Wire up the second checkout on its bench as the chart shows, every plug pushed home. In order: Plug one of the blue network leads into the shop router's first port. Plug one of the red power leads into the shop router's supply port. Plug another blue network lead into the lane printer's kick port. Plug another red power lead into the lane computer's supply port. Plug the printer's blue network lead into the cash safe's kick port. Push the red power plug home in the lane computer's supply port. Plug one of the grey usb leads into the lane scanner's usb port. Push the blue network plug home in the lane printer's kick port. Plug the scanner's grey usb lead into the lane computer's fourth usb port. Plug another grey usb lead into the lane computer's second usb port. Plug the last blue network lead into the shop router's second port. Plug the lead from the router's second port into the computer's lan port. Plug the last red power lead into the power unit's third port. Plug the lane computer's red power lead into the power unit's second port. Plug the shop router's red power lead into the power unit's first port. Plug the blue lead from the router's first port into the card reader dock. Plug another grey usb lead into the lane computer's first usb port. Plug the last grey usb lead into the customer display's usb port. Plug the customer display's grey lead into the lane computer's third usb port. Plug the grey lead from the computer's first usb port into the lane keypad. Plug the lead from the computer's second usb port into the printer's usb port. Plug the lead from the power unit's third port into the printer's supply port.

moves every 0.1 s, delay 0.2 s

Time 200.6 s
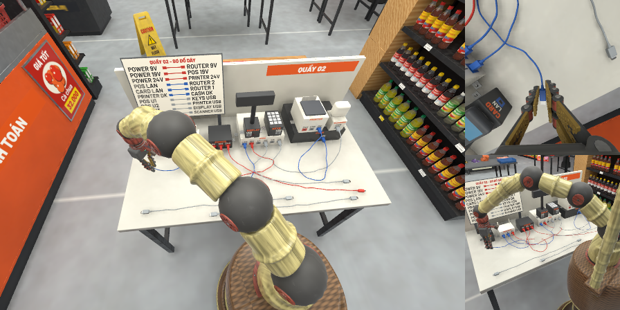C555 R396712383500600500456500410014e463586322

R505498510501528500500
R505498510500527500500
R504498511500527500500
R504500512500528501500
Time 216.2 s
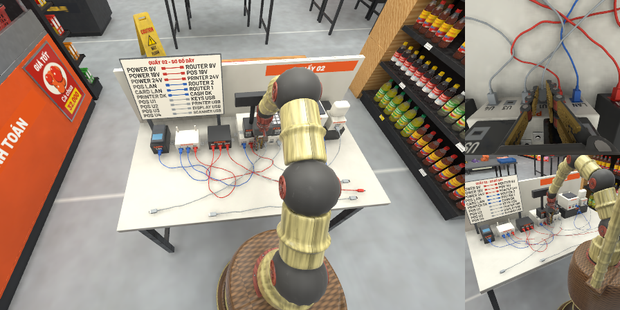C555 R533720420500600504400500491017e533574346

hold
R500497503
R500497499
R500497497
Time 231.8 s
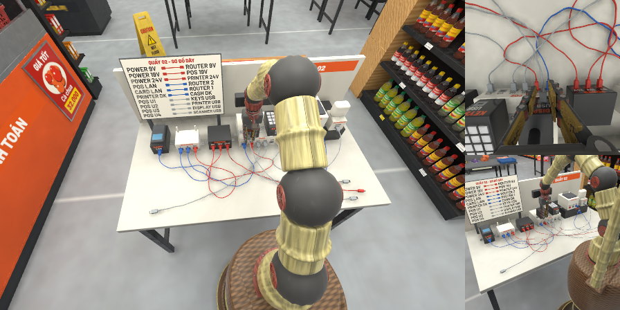C555 R518698416500600501400500491027e526561334

R548498466500517500500
R556506468500520500500
R557508470500521500500
R557509469500520499500
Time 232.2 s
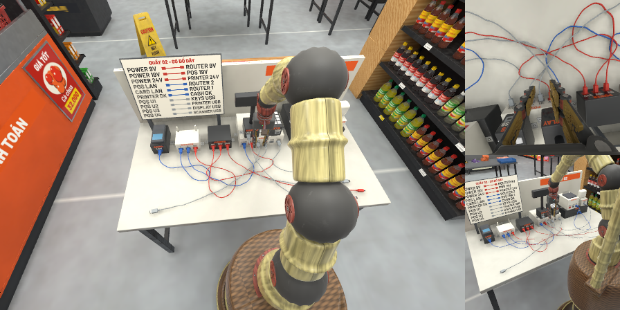C555 R532693403500600502400499508038e533552325

R557509469500520499500
R557509468500520499500
R557508469500520499500
R556508469500520498500
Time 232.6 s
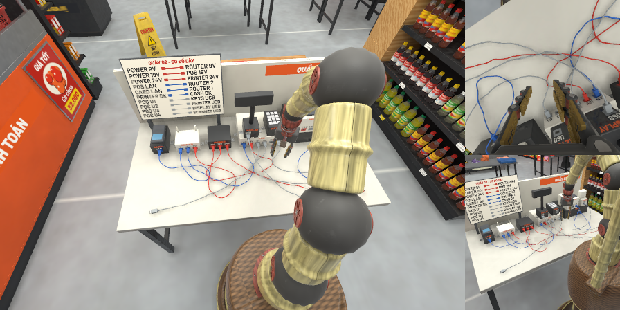C555 R556698390499600502407499537050e544550319

R556508469500521498500
R557509469500521498500
R557509469500520499500
R557509469500520499500
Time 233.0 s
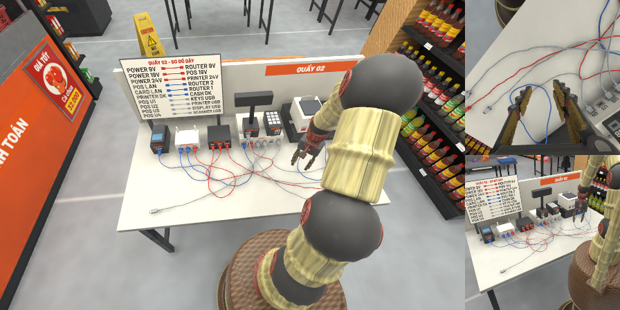C555 R580702377501600503423499564050e556550315

R557508469500520498500
R557508469499520498500
R557508469499520498500
R555509470500520498500
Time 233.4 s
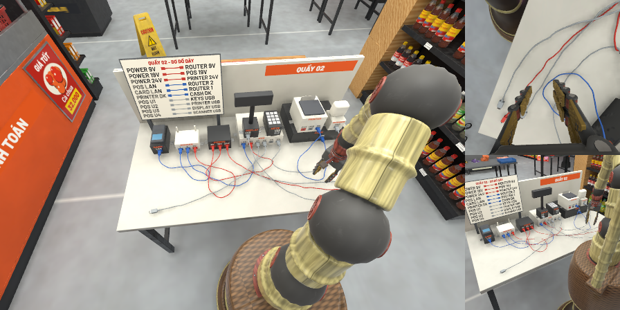C555 R604706364502600503445498584050e568553311

R553508472500519498500
R544510476500516498500
R535511482500513498500
R521512488499507498500
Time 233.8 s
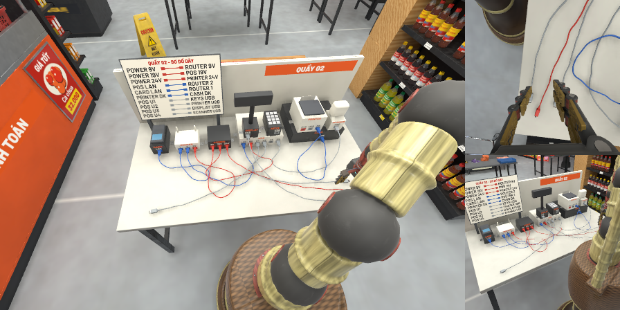C555 R628711351503600502472499596050e581557307

R511511494
hold
R500501499500500499500
hold
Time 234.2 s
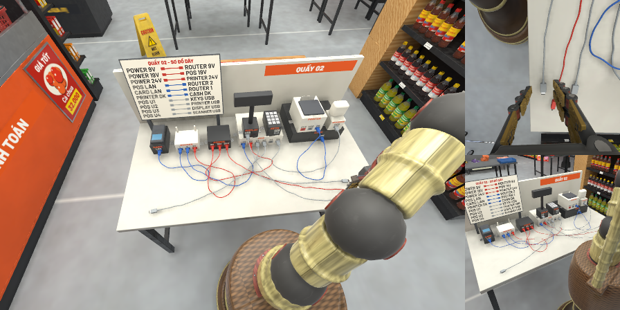C555 R638716346504600501484500599050e588562306

hold
hold
hold
R500498499
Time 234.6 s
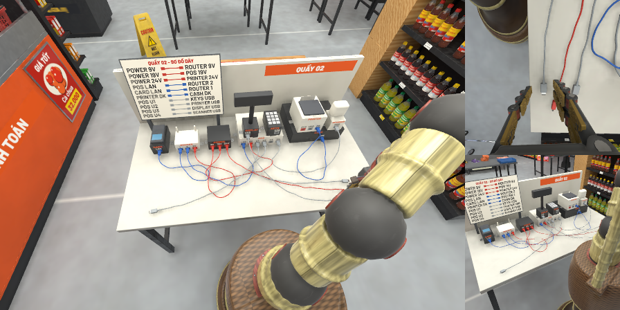C555 R638717346505600501484500599050e588562306

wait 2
R499504500500502500481
R499511501500504500500
R499517501500504500500
R500518500501503500500
R499515499501502500500
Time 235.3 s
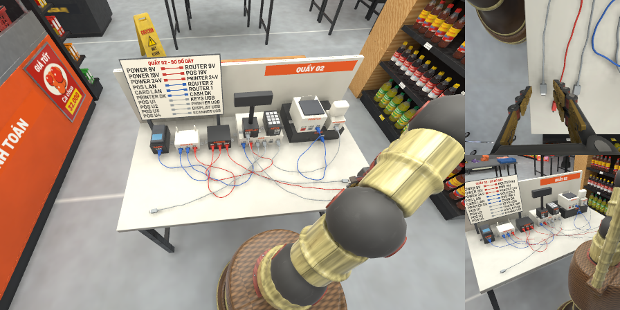C555 R638720346505600501487500599050e590564308

R499509499
R499504499
hold
R499501498
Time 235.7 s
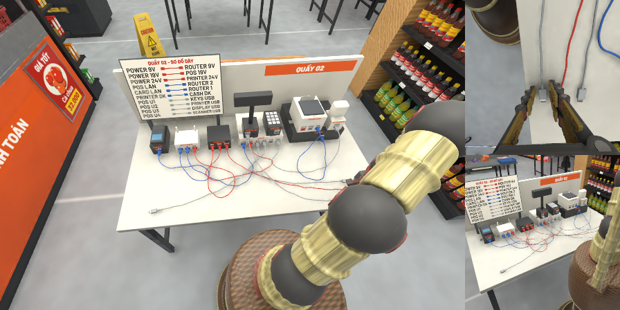C555 R638726346505600501490500599031e592568310

R499501498499500500490
R499501498499500500490
R499501498500500500469
hold
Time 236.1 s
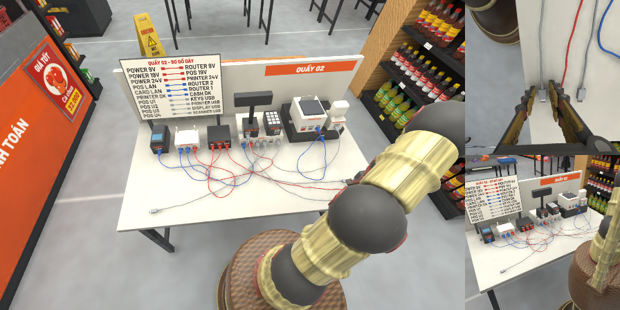C555 R638726347505600501490499599031e592569310

hold
hold
hold
hold
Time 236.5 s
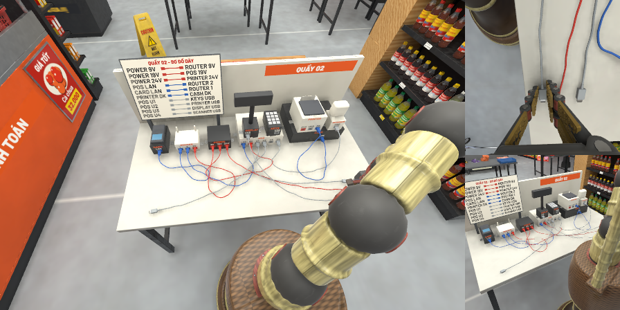C555 R638727347505600502490499600018e593569310

hold
hold
R499492498
R499482499499499500500
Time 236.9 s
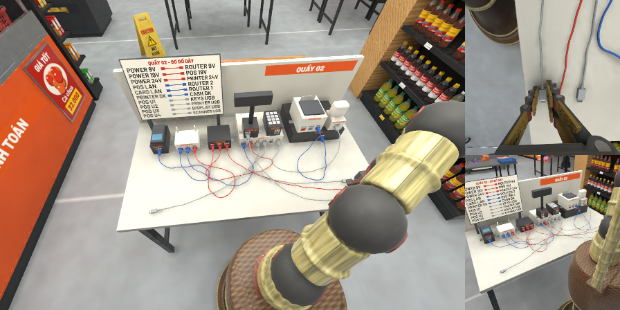C555 R638727347505600502490499600017e593569310

R497468504500494499500
R491459511500489500500
R479460525500483500500
R468467538499478500500
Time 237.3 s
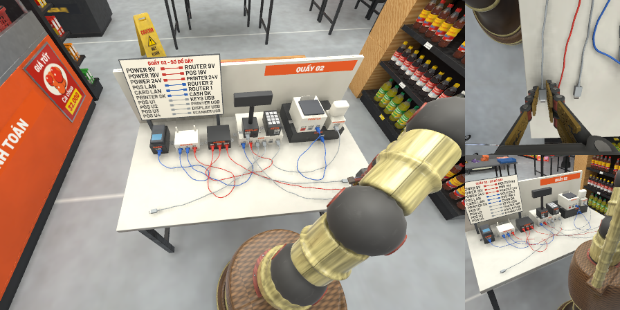C555 R638720347505600501486499599017e589564308

R460474544499475500500
R456478543500475501500
R450483537501475501500
R445488530501476501500
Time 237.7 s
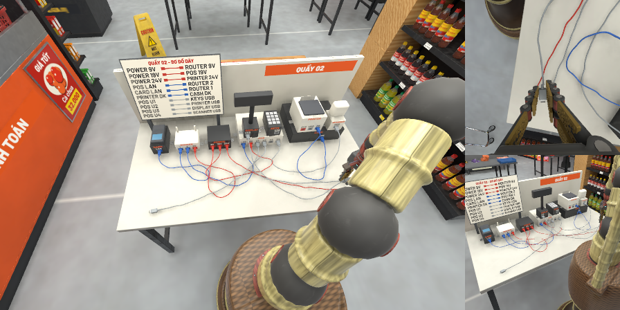C555 R626706362506600502457501590017e577556310

R440494524501476501500
R438497521500475501500
R437500520500475501500
R438501521500475502500
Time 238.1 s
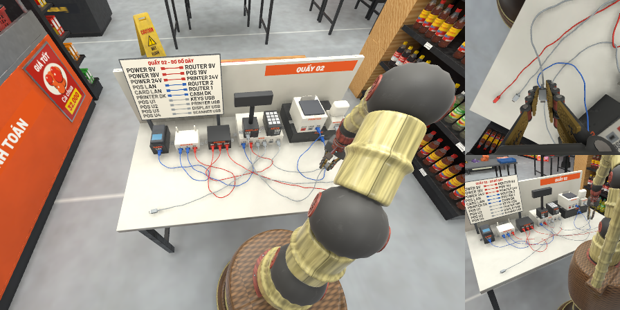C555 R603701376505600504428501569017e565553314

R440504524501475502500
R442507529501476501500
R448512535500476501500
R455517541500475501500
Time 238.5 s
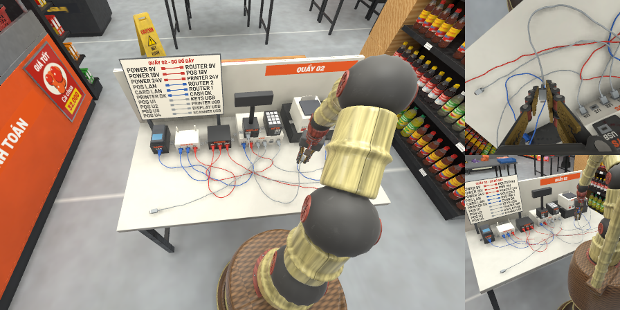C555 R577702386503600505408501538017e554552319

R464521543501477501500
R473523540501480501500
R482522532502486501500
R490519524502493501500
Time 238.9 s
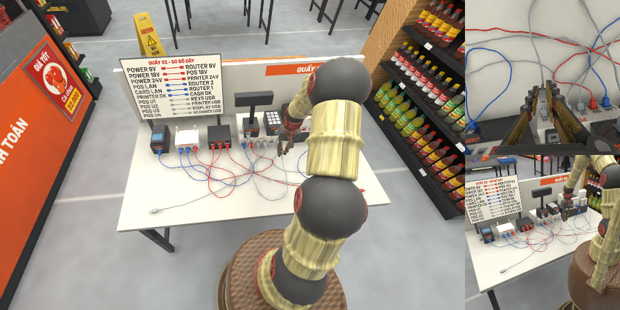C555 R558709403501600504400501504017e546561331

R495514515
R498509510
R499504504
hold
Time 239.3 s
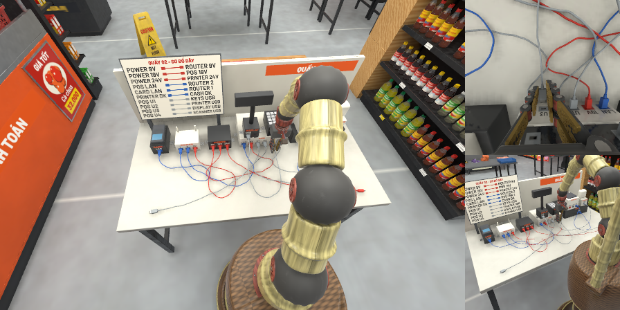C555 R553718414499600505400500491017e544571340

hold
hold
hold
hold
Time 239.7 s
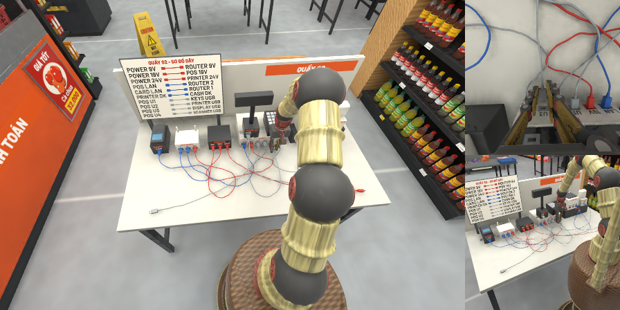C555 R553719415499600506400500491017e544572341

hold
R499501506
R498502513
R498502512
R498500507
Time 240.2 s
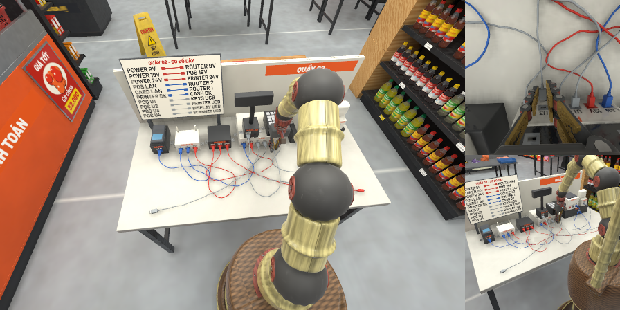C555 R553720418499600505400500491017e544573342

R499498505
R499496505
R499497505
R499497507
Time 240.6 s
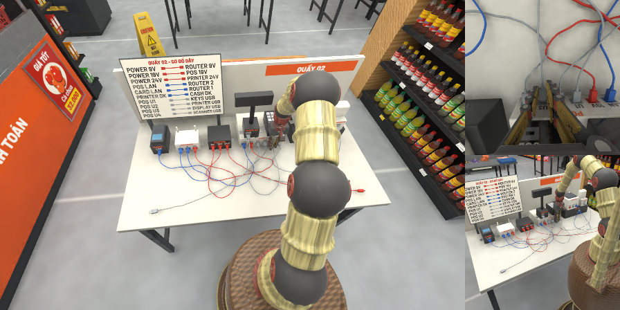C555 R552721421499600505400500491017e544575344

R499497509
R498497511
R498497511
R499497507
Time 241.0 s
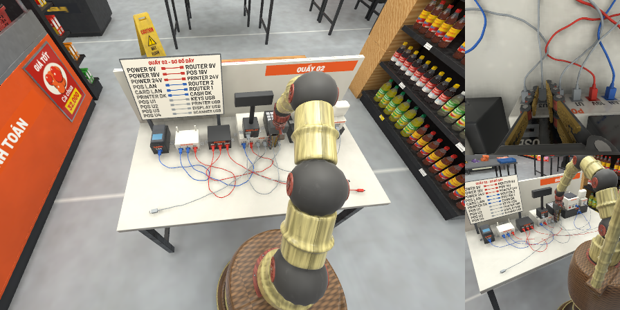C555 R552720423499600504400500491017e544577347

R499497503
R500498500
R500498498
R500498497
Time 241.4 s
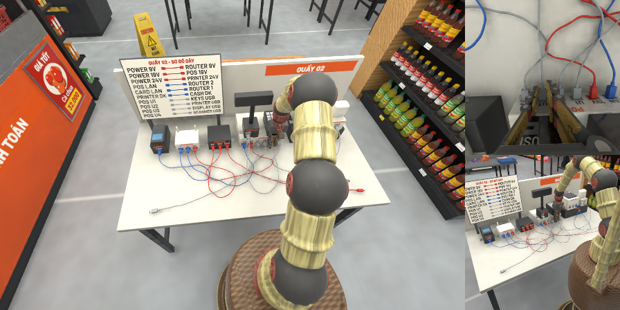C555 R552720424499600504400500491017e543578347

hold
hold
hold
R500498498500500500510
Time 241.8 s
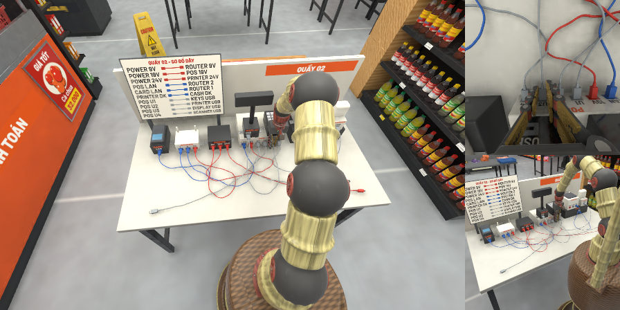C555 R552721423499600505400500490017e544576345

hold
hold
hold
hold
hold
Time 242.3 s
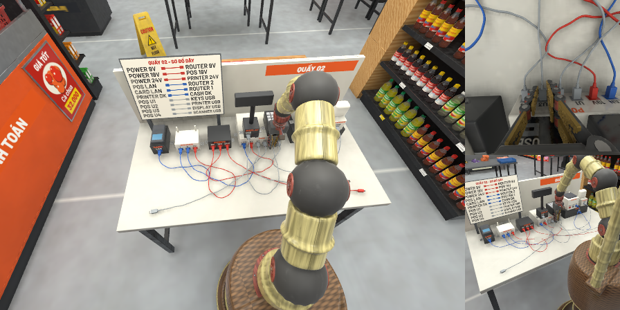C555 R552721423499600505400500490022e544576345

hold
R499498499
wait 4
R500492494
R500485487500499500523
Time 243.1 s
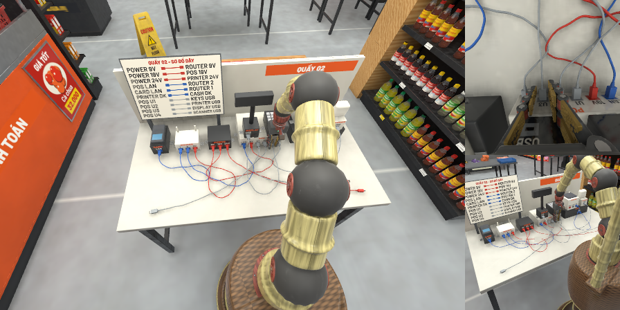C555 R552720423499600505400500490027e544576345

R497474479500497500500
R492466473500495500500
R481457472500490500500
R469455471499485500500
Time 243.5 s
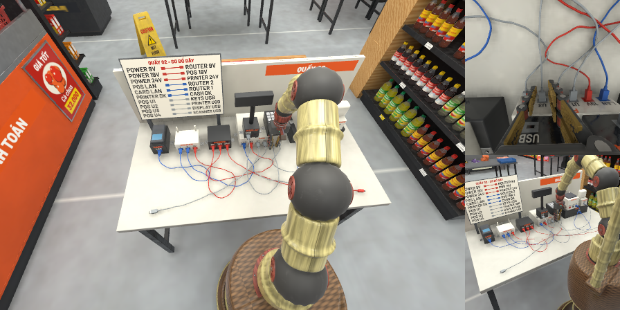C555 R552715418499600505401500488027e543570340

R458461471498483499500
R452472470498483499500
R447487469499482500500
R445498468499482501500
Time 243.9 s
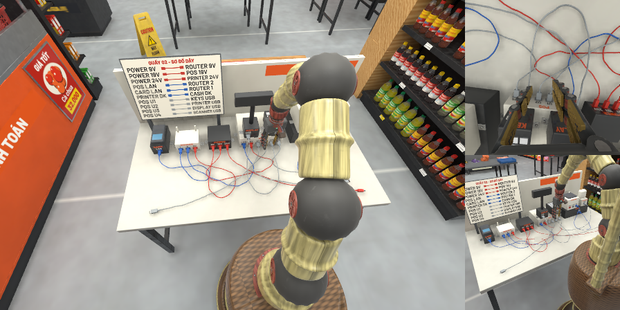C555 R540698407499600505405501470050e537556327

R444505467498482500500
R444506467498483500500
R444508466499483500500
R444507466499482501500
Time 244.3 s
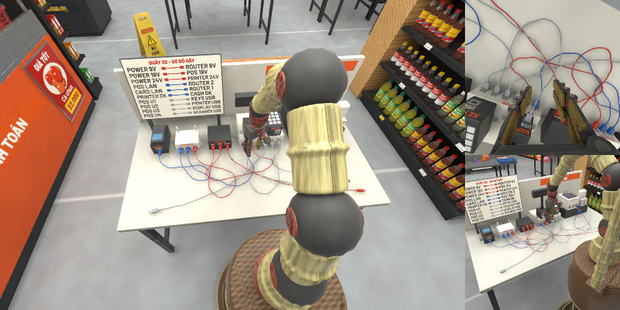C555 R517696394499600504416501446050e527550319

R444507466499482501500
R445507467499483501500
R445507467499483501500
R445507467499482501500
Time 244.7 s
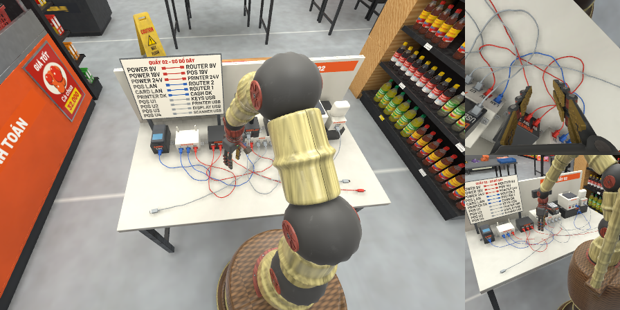C555 R494699380499600503432501426050e516549314

R445507467499482500500
R445507467499482500500
R445507467499483501500
R446507467499483501500
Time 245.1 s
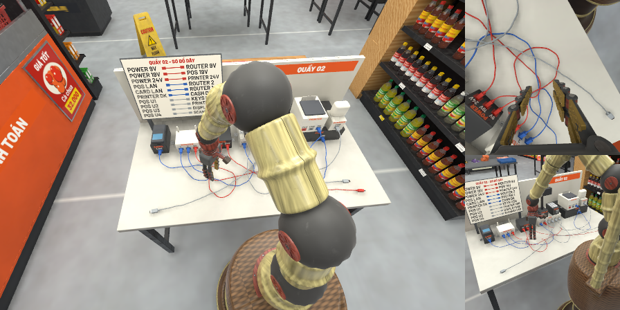C555 R470703367499600502453501411050e504551310

R446507467499482501500
R445507467499482501500
R445507467499483501500
R446507467499483501500
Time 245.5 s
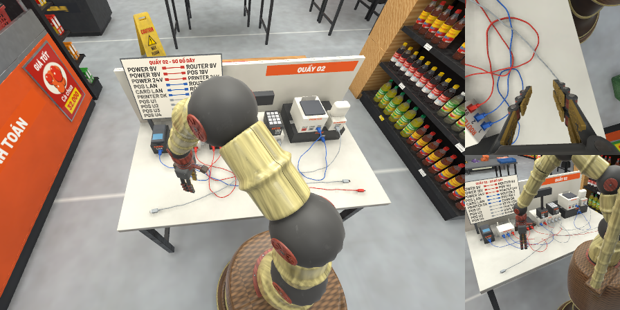C555 R446706353500600501478501403050e491554305

R447507469500483501500
R450507471500484501500
R458509475499486501500
R468511480499489501500
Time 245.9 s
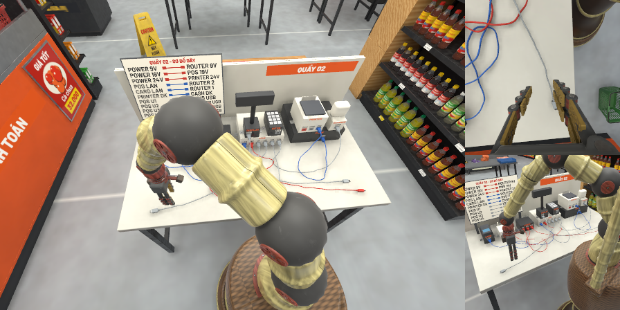C555 R423710340500600501503501400050e477559300

R481512488500494501500
R491510494500498501500
R498505497
hold
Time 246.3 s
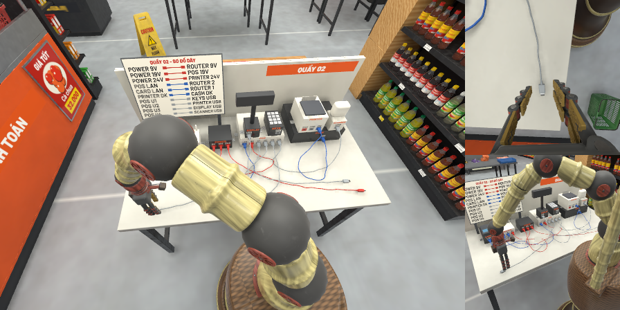C555 R409715332501600501519501402050e468565297

Re493502504
hold
hold
hold
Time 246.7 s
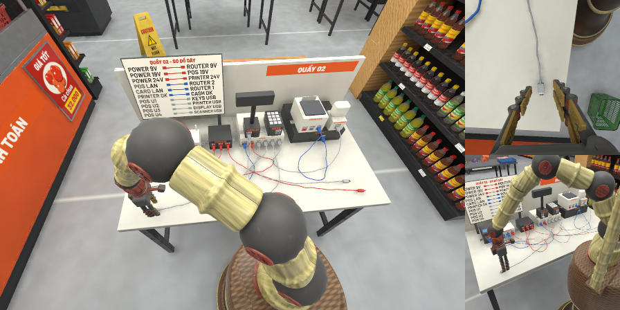C555 R408716331500600500519500402050e467566297

hold
R502498500
hold
R502498500
hold
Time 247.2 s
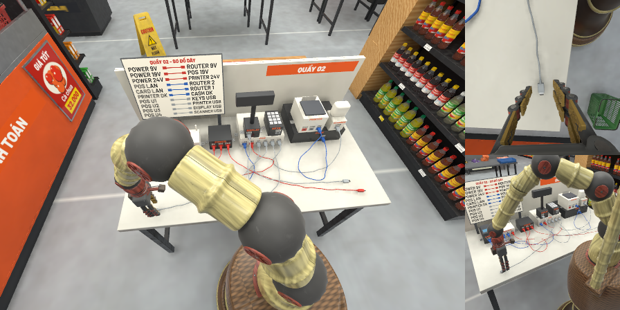C555 R408717331500600500519500402050e467566297

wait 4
R502504501500498500481
R502510502500497500500
R501515502500497500500
R501516502500498500500
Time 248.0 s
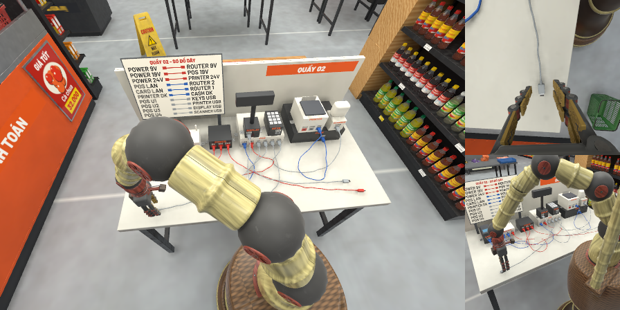C555 R409718332500600500521500402050e466566298

R501513501
R502509500
R501503499
hold
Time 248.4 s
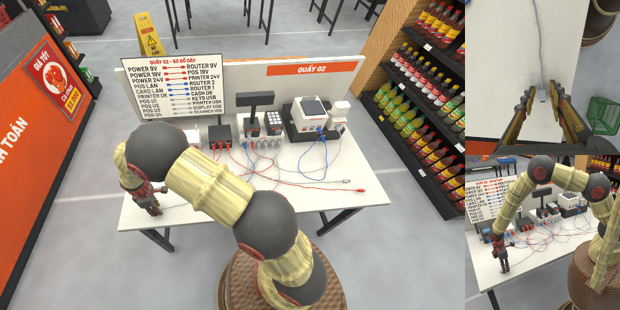C555 R409725332500600500523500403031e464571300

hold
R501498500500499500469
hold
hold
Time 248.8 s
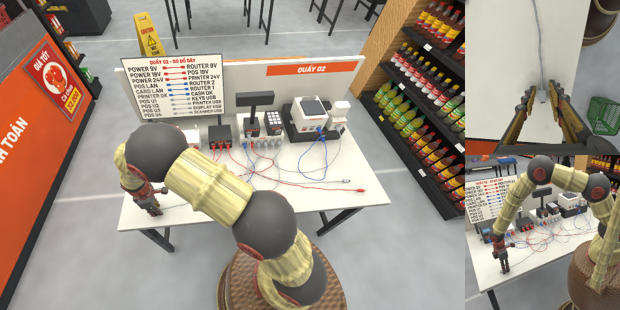C555 R409726332500600500523500403031e463572300

hold
hold
hold
hold
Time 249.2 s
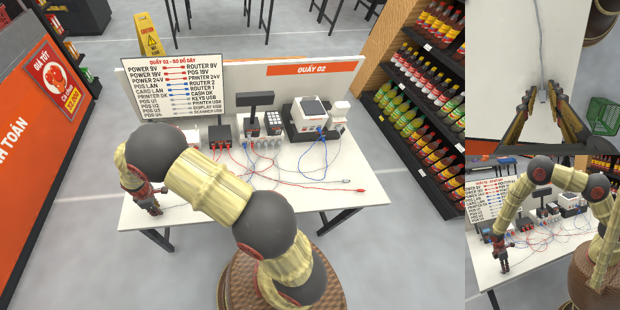C555 R409726332500600500524500403024e463572300

hold
hold
hold
hold
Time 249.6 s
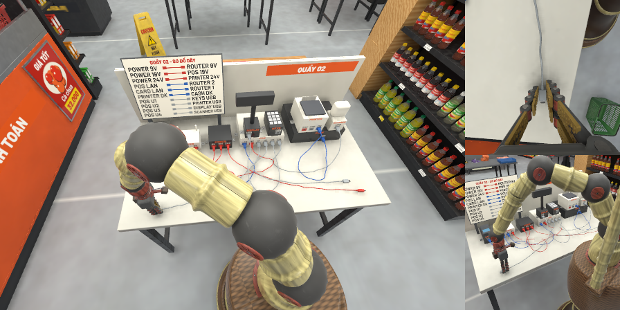C555 R409726332500600500524500403017e463572300

hold
R501491499
R502481500500501500500
R505469503500504501500
R510462509500507500500
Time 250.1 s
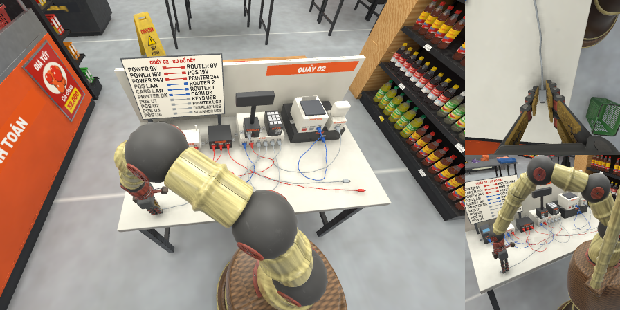C555 R409725332500600500524500403017e464571300

R522461522500512500500
R532465534500515500500
R538469540500517500500
R540471541500517499500
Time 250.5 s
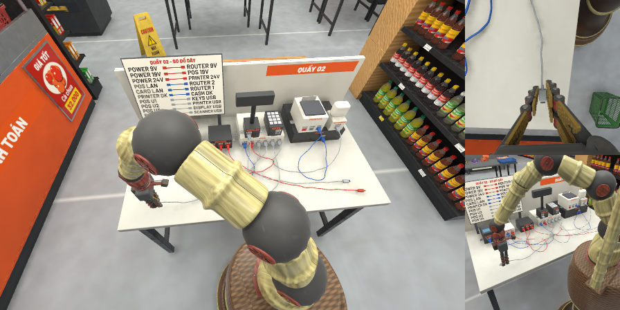C555 R413711337499600501513501401017e472562300

R543473539500517499500
R546476536500517499500
R551480532500517499500
R555485528501517499500
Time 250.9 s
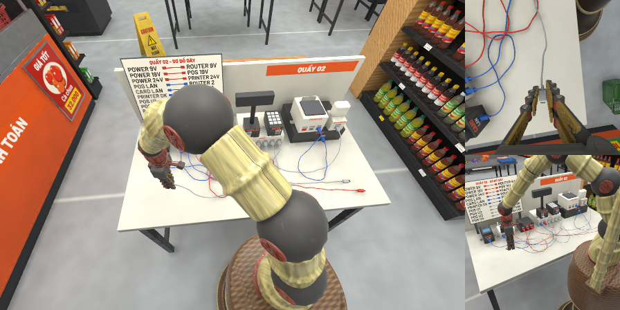C555 R429699354499600500488500401017e485554304

R559490523501517499500
R561494518500517499500
R562497516500517499500
R562498515500517498500
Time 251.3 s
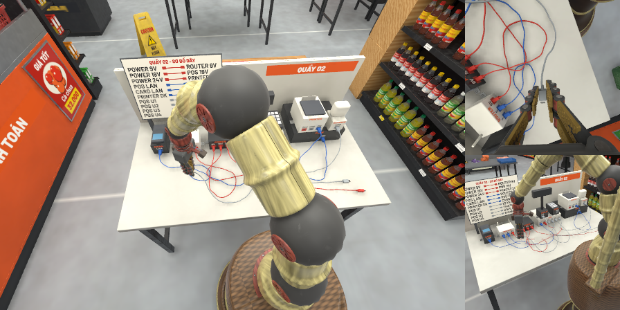C555 R452692366499600500463500407017e498549306

R563499514500517498500
R563500513500517499500
R563499513501517499500
R563499514501517499500
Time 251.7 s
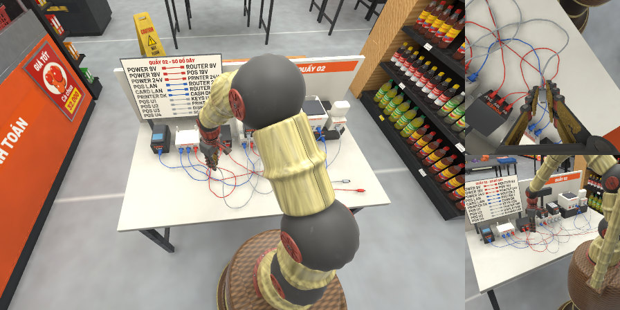C555 R478692373499600500441499419017e510546308

R563499515500517499500
R562500516500517499500
R561501520500517498500
R559502523500517498500
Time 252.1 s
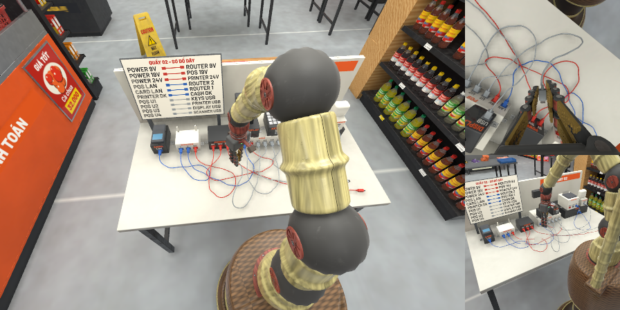C555 R504692379498600500423499437017e522545310

R557504528500517499500
R556505531500517499500
R554506534500517499500
R550507536501517499500
